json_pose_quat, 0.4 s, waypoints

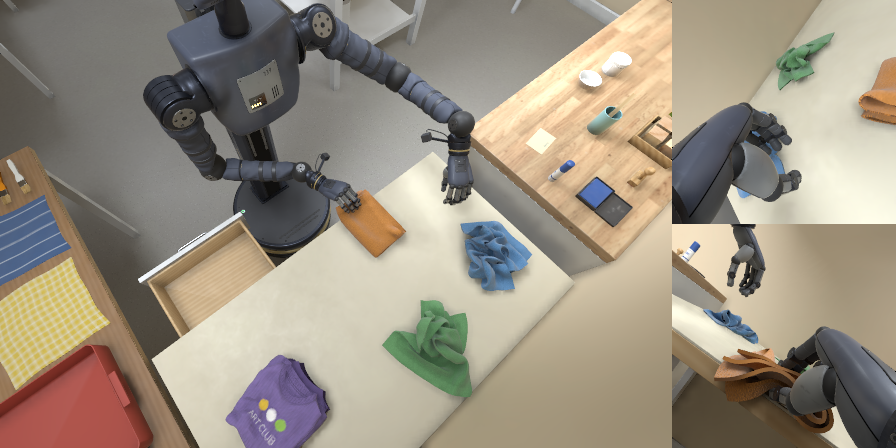R 451 93 826, 75 24 -61, 58 19 79, 7, tips 15 32 125, 21 55 126, 4 54 127, -13 50 123, -28 49 109. L 640 305 927, 15 -10 -98, -80 57 -18, 34, tips 15 -23 124, 21 -71 126, 4 -71 125, -13 -72 122, -28 -74 109. Base. Camera 780 -290 1839, -29 26 -92, 63 77 2
{"right": {"position": [0.451, 0.093, 0.826], "rotation": [0.260, 0.529, 0.726, 0.355], "gripper": 0.007, "thumb": [0.015, 0.032, 0.125], "index": [0.021, 0.055, 0.126], "middle": [0.004, 0.054, 0.127], "ring": [-0.013, 0.050, 0.123], "little": [-0.028, 0.049, 0.109]}, "left": {"position": [0.640, 0.305, 0.927], "rotation": [0.042, -0.456, 0.885, -0.078], "gripper": 0.034, "thumb": [0.015, -0.023, 0.124], "index": [0.021, -0.071, 0.126], "middle": [0.004, -0.071, 0.125], "ring": [-0.013, -0.072, 0.122], "little": [-0.028, -0.074, 0.109]}, "base": [0.000, 0.000, 0.000]}

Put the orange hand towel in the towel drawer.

{"right": {"position": [0.487, 0.070, 0.967], "rotation": [0.131, 0.557, 0.775, 0.269], "gripper": 0.000, "thumb": [0.020, 0.074, 0.105], "index": [0.019, 0.031, 0.115], "middle": [0.005, 0.041, 0.120], "ring": [-0.012, 0.044, 0.120]}, "left": {"gripper": 0.033, "ring": [-0.013, -0.071, 0.121], "little": [-0.028, -0.073, 0.109]}}
